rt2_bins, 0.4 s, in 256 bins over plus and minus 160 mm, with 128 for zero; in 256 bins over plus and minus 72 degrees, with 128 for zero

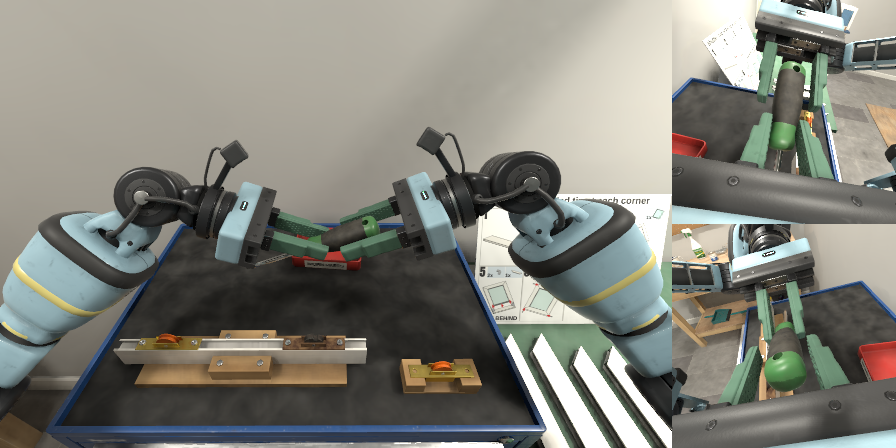R 431 -20 217, 0 92 -40, 100 0 0, 50. L 432 24 206, 0 -94 -35, -100 1 -2, 27. Base. Head 0 38. Camera 120 0 480, 79 0 -61, 0 -100 0

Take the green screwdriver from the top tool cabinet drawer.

0 128 130 127 128 128 128 140 128 128 128 128 128 128 255 128 128 128 128 128
